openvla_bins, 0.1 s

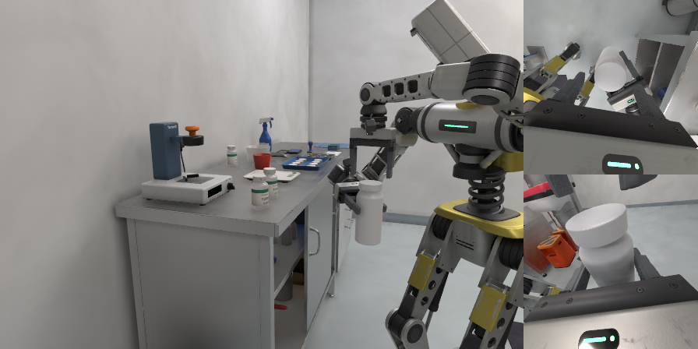R 303 95 1011, 23 43 -87, -97 6 -23, 70. L 300 -7 994, 2 98 21, -83 -10 55, 88. Camera 1257, -2 -98 -21

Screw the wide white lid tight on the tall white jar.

128 128 128 128 128 128 131 128 136 130 128 123 126 204
